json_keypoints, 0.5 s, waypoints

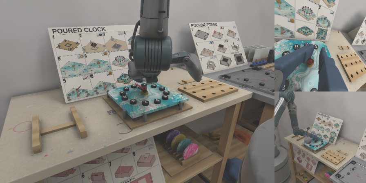R 510 -247 89, 53 -69 -49, -74 -66 15, 20. Base. Camera 175 236 280, 57 -72 -39, -79 -62 -2
{"arm": {"points": [447.0, -163.8, 147.9, 524.9, -233.7, 85.8, 495.1, -260.4, 91.7]}, "base": [0.0, 0.0, 0.000]}

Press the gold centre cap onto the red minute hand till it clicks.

{"arm": {"points": [492.0, -336.6, 132.3, 562.2, -414.3, 70.4, 529.8, -437.6, 76.0]}}
